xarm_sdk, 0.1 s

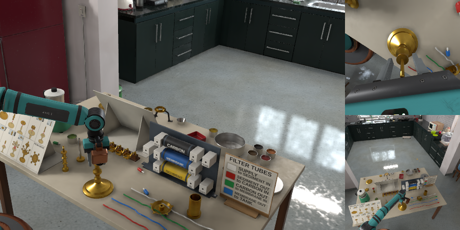R 556 -263 151, 0 0 -100, 95 -31 0, 52. Base. Camera -71 -1615 1173, 54 70 -46, 81 -59 5
arm.set_servo_cartesian([555.6, -263.3, 151.0, -179.8, -0.1, 72.1])
arm.set_gripper_position(405)
base.move(0.0, 0.0, 0.0)

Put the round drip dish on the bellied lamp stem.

arm.set_servo_cartesian([555.8, -262.9, 197.7, -180.2, -0.2, 72.1])
base.move(0.0, 0.1, 0.0)
